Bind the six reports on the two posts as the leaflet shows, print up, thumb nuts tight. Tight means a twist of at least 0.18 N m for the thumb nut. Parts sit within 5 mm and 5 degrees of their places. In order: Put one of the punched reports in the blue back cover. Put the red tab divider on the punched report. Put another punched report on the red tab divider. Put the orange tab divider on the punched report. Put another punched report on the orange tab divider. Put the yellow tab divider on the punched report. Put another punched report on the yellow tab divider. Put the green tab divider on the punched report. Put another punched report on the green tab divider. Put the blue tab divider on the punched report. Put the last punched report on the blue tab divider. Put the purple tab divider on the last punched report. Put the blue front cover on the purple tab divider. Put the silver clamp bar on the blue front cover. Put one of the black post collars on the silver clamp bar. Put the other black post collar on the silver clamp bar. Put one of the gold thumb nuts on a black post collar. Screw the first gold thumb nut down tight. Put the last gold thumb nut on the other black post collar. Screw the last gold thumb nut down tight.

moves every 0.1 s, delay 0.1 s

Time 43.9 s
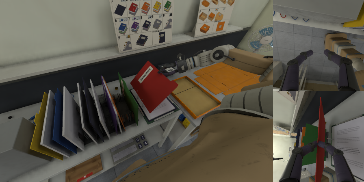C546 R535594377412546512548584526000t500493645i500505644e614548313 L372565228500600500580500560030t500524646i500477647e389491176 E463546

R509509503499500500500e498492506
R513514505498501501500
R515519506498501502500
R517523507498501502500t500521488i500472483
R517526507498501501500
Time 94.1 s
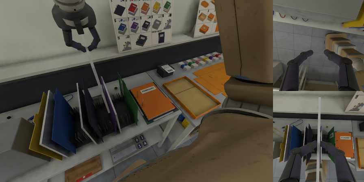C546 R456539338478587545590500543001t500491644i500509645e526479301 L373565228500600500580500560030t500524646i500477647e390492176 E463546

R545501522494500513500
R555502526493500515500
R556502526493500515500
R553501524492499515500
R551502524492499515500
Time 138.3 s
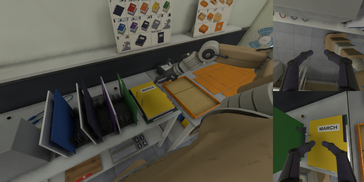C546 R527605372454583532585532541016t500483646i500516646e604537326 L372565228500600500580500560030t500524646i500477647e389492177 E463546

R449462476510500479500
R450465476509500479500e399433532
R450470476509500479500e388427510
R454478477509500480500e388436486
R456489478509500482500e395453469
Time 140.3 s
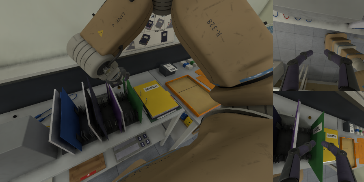C546 R480588351510578561581458541016t500484646i500516647e508497312 L372565227500600500580500560030t500524646i500477647e386492174 E463546

B512559500
B512562500
B511558500
B511553500
B509544500
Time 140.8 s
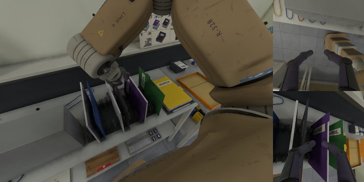C546 R481588351511578561581457540016t500484646i500516647e511497313 L373566228500600500580500560030t500524646i500477647e388492175 E463546

B506532500
B504521500
hold
hold
hold
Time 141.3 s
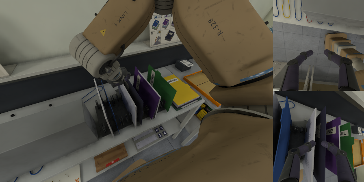C546 R482588351511578561581457540016t500484646i500516647e515497315 L374565228500600500580500560030t500524646i500477647e391491177 E463546

hold
hold
hold
hold
hold
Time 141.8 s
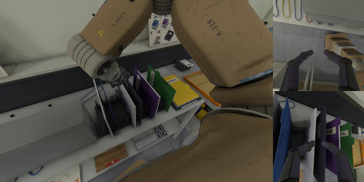C546 R481588351510578561581457541016t500484646i500516647e513497314 L373566228500600500580500560030t500524646i500477647e390492176 E463546

R503506501
R503511502
R502508501
R502502500500501500500
hold
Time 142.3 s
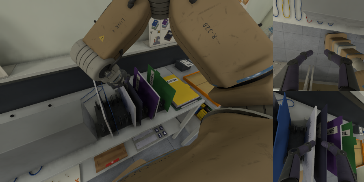C546 R481591351511578561581457540016t500484646i500516647e512499315 L373565228500600500580500560030t500524646i500477647e390492176 E463546

hold
hold
hold
R502500500
hold
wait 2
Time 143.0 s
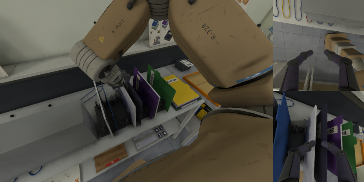C546 R481591351511578561581457540016t500484646i500516647e511500315 L373565228500600500580500560030t500524646i500477647e390492176 E463546

R502509499
R501520499
R500521500
R501517499t500501500i500499500
R502511499t500505498i500494498
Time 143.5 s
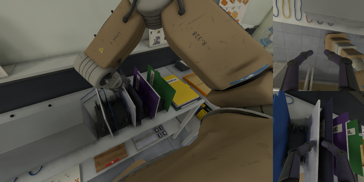C546 R481599351511578561581457540016t500484646i500516647e509504317 L373565228500600500580500560030t500524646i500477647e390492176 E463546

R502506500t500501500i500499500
Rt500504499i500494498
Rt500506498i500491497
R501499499t500510496i500486494
Rt500517492i500477488
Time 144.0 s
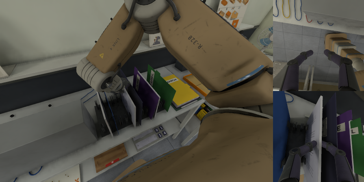C546 R481602351511578561581457540005t500488645i500510645e507507317 L373565228500600500580500560030t500524646i500477647e390492176 E463546

Rt500521489i500472483
hold
R502498500500500501500i500471483
hold
hold
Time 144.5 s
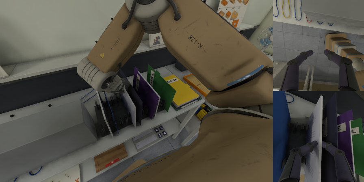C546 R481602351510579561582458540002t500490644i500509645e508507318 L373565228500600500580500560030t500524646i500477647e390492176 E463546

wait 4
R502498499
hold
hold
R502492499499500501500
R502485500497500504500
R503482500495500509500
R504480500493500514500
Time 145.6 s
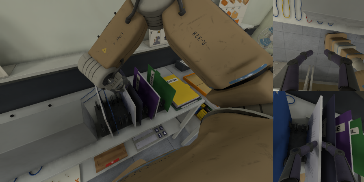C546 R481599351508580559583462541002t500490644i500509645e511504319 L373565228500600500580500560030t500524646i500477647e390492176 E463546

R503477500492500517500
R503474501492500517500e551492522
R503463501493500515500 L501499499
R503454501494500513500t500521489i500474485
R501457499496500508500
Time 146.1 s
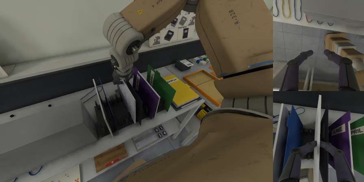C546 R481584351482587547590494544001t500489645i500507644e541494328 L372565228500600500580500560030t500524646i500477647e389492176 E463546

R501464499
R501468499500500500500
R500468499
R501469500
R501469500e504488487
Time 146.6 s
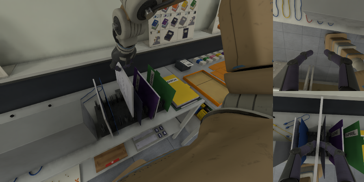C546 R481565351478587545590500544001t500489645i500507644e548488324 L372566228500600500580500560030t500524646i500477647e389492176 E463546

R502469499e504486484
R501468499e502487485
R501468499e501489488
R501469500e500490488
R501469500
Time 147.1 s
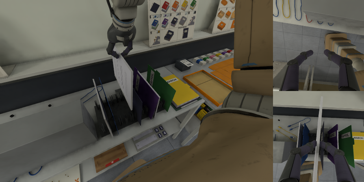C546 R481549351478587545590499544001t500489645i500507644e550481316 L372566228500600500580500560030t500524646i500477647e389492176 E463546

R502471499
R502481499
Rt500522488i500476486
hold
hold
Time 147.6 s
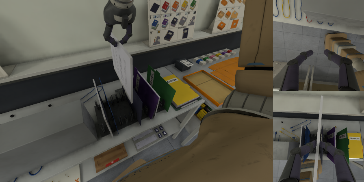C546 R481540351478587545590499544001t500489645i500507644e550479313 L372566228500600500580500560030t500524646i500477647e389492176 E463546

hold
hold
hold
R502499499
hold
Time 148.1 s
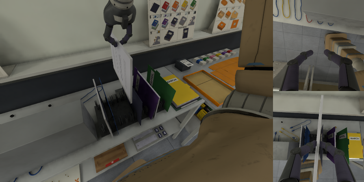C546 R481540351479587545590499544001t500490645i500507644e550479313 L372566228500600500580500560030t500524646i500477647e389492176 E463546

hold
R501498499
hold
B500498500
B498489500
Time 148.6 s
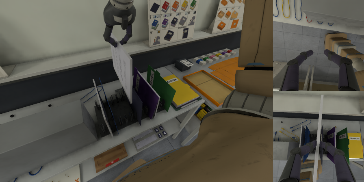C546 R481540351479587545590499544001t500490645i500507644e550479313 L372566228500600500580500560030t500524646i500477647e389492176 E463546

B495477500
B494466500
B492456499
B490449499
B490443500
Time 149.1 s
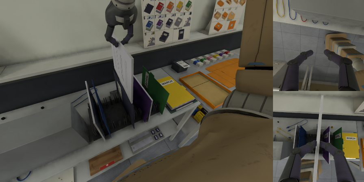C546 R482540352479587545590499544001t500490645i500507644e555479315 L373565228500600500580500560030t500524646i500477647e393491178 E463546

B490443500
B489443499
B490448499
B491453499
B493461499
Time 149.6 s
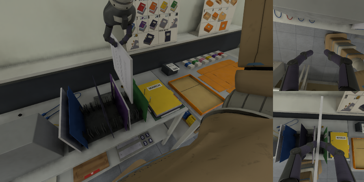C546 R481540351478587545590499544001t500490645i500508644e552479314 L372565228500600500580500560030t500524646i500477647e391492177 E463546

B495473500
B497485500
hold
hold
hold
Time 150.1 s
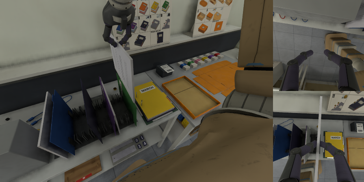C546 R480540351478587545590499544001t500490645i500508645e549479312 L372566227500600500580500560030t500524646i500477647e389492176 E463546

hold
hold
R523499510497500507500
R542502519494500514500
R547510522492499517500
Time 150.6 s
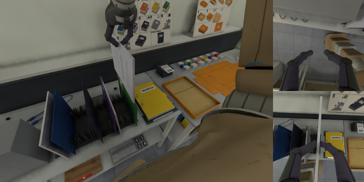C546 R484540353475587543590503544001t500490645i500508645e556480315 L372566228500600500580500560030t500524646i500477647e390492176 E463546

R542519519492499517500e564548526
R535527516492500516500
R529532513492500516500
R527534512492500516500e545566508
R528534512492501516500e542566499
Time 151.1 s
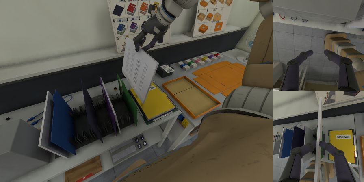C546 R505554363446579529582540541001t500490645i500508644e595514328 L372565228500600500580500560030t500524646i500477647e389492176 E463546

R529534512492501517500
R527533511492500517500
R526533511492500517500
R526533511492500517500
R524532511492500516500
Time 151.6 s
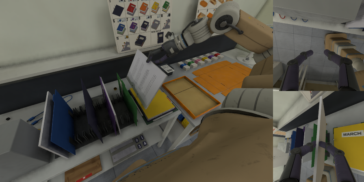C546 R518574370424563518565569532001t500490645i500507644e611543319 L372565228500600500580500560030t500524646i500477647e389492176 E463546

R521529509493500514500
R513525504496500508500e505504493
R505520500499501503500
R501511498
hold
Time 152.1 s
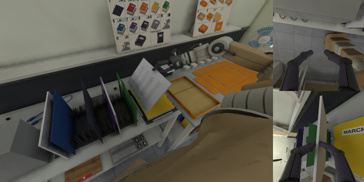C546 R526588374415551513553581526001t500490645i500508644e614547315 L372565228500600500580500560030t500524646i500477647e389492176 E463546

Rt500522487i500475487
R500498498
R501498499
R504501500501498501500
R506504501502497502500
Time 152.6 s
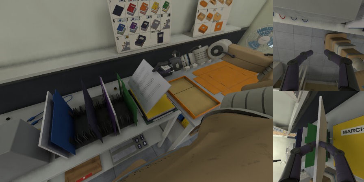C546 R526589374415551514553581526001t500490645i500508644e614547314 L372565228500600500580500560030t500524646i500477647e389492176 E463546

R507506502501497502500
R506505501501498501500
R505504500e500494502
R505503501
R510508503498500501500
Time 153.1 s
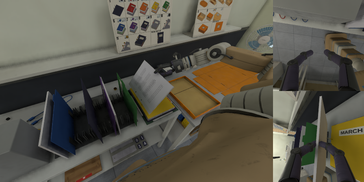C546 R529593375414549511550581530001t500490645i500508644e614546315 L372565228500600500580500560030t500524646i500477647e389492176 E463546

R516513506497500502500
R518518508496501502500
R519521508496502502500
R517522507496502501500
R514521506496501501500
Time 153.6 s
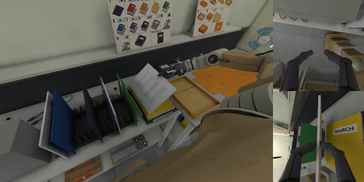C546 R538603380413548509548584524001t500491644i500509645e611544319 L372566228500600500580500560030t500524646i500477647e389492176 E463546

R512519504497501501500t500520488i500473485
R510516503497501501500e490503510
R507515502498501501500e490505510
R506515502498501501500e488508510
R506514502498501501500t500518490i500471483e489513508
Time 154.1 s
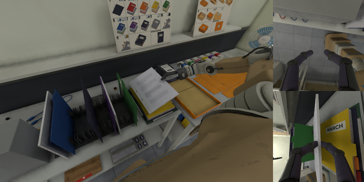C546 R543612382412547508548586518000t500493644i500510646e606544324 L372565228500600500580500560030t500524646i500477647e389491176 E463546

R506516502498501501500
R506517501499501501500
R505516500
R504516499
R503513499500501500500
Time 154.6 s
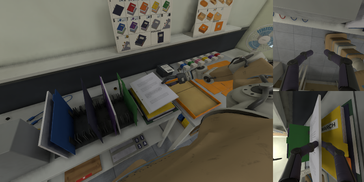C546 R546623384411546507546587515001t500493643i500510646e599556328 L372565228500600500580500560030t500524646i500477647e389492176 E463546

R502507499
hold
Rt500517490i500470481
hold
R501499499
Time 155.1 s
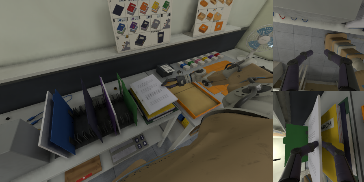C546 R546626384411545507546588514001t500493643i500510646e598559328 L372565228500600500580500560030t500524646i500477647e389492176 E463546

R501507499502500498500
R501515499503499495500
R501519500503499494500t500516492i500469481
R501518500503500494500
R502517500503500493500
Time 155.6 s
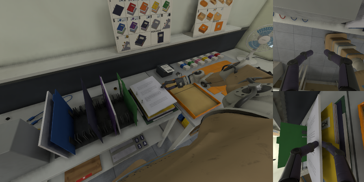C546 R546633384414550508551584518001t500493643i500510646e596562329 L372565228500600500580500560030t500524646i500477647e389492176 E463546

R502513500503499493500
R502507500503500495500
hold
hold
Rt500511495i500475486
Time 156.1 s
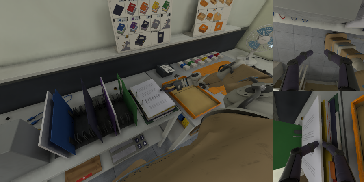C546 R546638384418556510557580521001t500493643i500511647e595561330 L372565228500600500580500560030t500524646i500477647e389492176 E463546

R503498500500499498500t500504498i500491496
R505498501502499496500t500499500i500501500
R507497503504500493500t500497500i500503500
R509496503504500491500t500496500i500504499
R507496501504499491500t500492501i500505498e507481500
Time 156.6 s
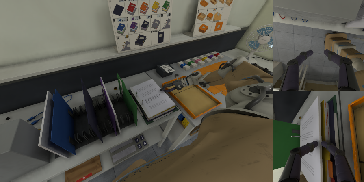C546 R548638385422561511562575524008t500491643i500515648e596555331 L372565228500600500580500560030t500524646i500477647e389492176 E463546

R504497500t500493502
Rt500495502i500502500
hold
hold
Rt500499500
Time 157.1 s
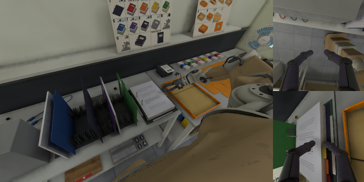C546 R550638386426566513566570526020t500482646i500518647e597552330 L372565228500600500580500560030t500524646i500477647e389492176 E463546

R499498498
hold
R499497498
hold
hold
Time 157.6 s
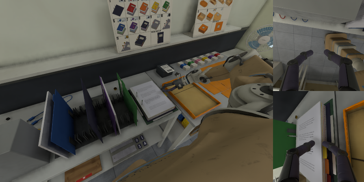C546 R550638386426566512566570526020t500482646i500518647e598552330 L372565228500600500580500560030t500524646i500477647e389492176 E463546

hold
R501482500
R500466500i500498499
R491460495502500498500i500499500e520481484
R480461489503500495500i500499500
R468460481505499490500t500503499i500495498
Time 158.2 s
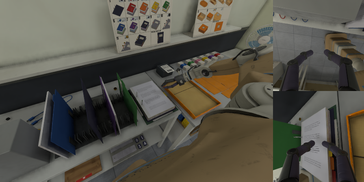C546 R547626385427567515568568527019t500482646i500517646e606544324 L372565228500600500580500560030t500524646i500477647e389492176 E463546

R458461477506498488500t500503500i500498500
R455461476507498487500t500504499i500494498
R455462477508499487500t500502501i500499501
R454461476508499487500t500503499i500495498
R455462476507499488500t500501501i500500501
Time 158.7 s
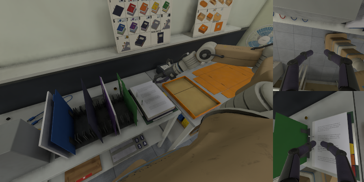C546 R525606374443579524580547536011t500486645i500513646e606540324 L372565228500600500580500560030t500524646i500477647e389492176 E463546

R455462476507499488500t500503499i500496499e458473533
R453463476507499487500t500501501i500500502e444463536
R451467475507499487500t500503499i500496499e429457533
R448474473507499486500t500499501i500502501e417450524
R449486473508499485500t500499501i500501501e406445509
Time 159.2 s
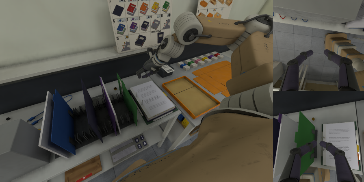C546 R501588361462585535588522543004t500489645i500510646e575520340 L372565228500600500580500560030t500524646i500477647e389492176 E463546

R453498474509499485500t500499501i500502501e401448492
R468509482507500490500e427470488
R483515489504500495500e457493493
R495511495
hold
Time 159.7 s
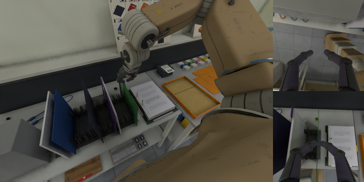C546 R484589353478586545590500544007t500488646i500511647e545506337 L372566228500600500580500560030t500524646i500477647e390492176 E463546

hold
R501499499
hold
hold
R502499500
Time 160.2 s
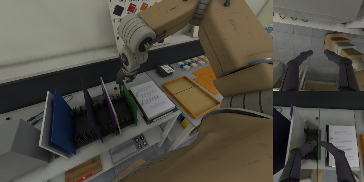C546 R484591353478586545589500545007t500488646i500511647e544506337 L372565228500600500580500560030t500524646i500477647e390492176 E463546

R503500501
hold
hold
hold
R502509499500500499500
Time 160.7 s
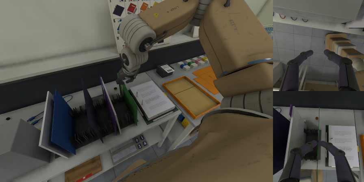C546 R484591353477586545589500545007t500488646i500511647e544507337 L372565228500600500580500560030t500524646i500477647e389492176 E463546

R502519500
R502520500
R502517500t500501500i500499500
R502511499t500504498i500494498
R501506499t500501500i500499500
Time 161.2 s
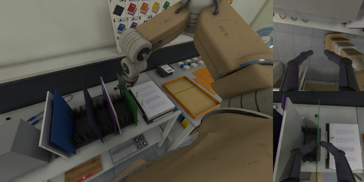C546 R484600353479587545590499545006t500488646i500511647e542512339 L372565228500600500580500560030t500524646i500477647e390492176 E463546

R501502499t500503499i500495498
Rt500506498i500492497
hold
Rt500507497i500491496
Rt500513493i500481490
Rt500520489i500472482
Ri500472482
Rt500520489i500472482
